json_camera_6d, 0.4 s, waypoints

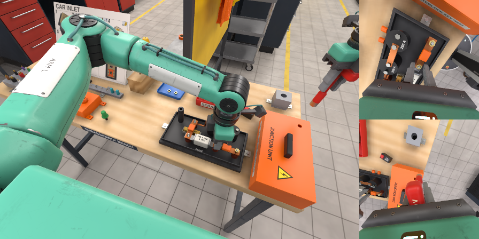R 431 -96 503, 1 64 77, 100 -4 3, 21. L 122 74 567, 0 64 77, -12 76 -64, 22. Base. Camera 543, 0 -64 -77
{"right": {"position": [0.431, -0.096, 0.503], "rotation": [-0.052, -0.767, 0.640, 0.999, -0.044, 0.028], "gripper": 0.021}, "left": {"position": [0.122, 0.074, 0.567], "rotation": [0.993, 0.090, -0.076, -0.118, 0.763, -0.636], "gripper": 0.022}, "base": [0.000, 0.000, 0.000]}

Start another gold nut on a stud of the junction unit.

{"right": {"position": [0.431, -0.096, 0.503], "rotation": [-0.052, -0.767, 0.640, 0.999, -0.044, 0.028], "gripper": 0.000}, "left": {"position": [0.122, 0.071, 0.563], "rotation": [0.994, 0.086, -0.071, -0.112, 0.765, -0.634], "gripper": 0.027}, "base": [0.000, 0.000, 0.000]}
